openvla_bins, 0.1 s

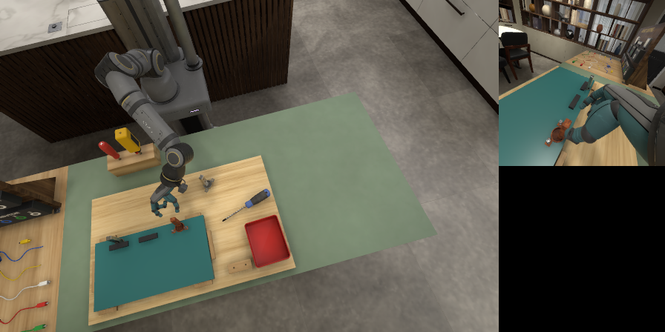R -267 152 816, 19 80 57, -97 26 -3, 28, tips 13 11 104, 13 67 105, 5 37 63. Base. Camera 1774, -8 -42 -90

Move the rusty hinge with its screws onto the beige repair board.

129 132 133 128 128 128 75 128 130 128 128 126 128 128 128 128 128 128 128
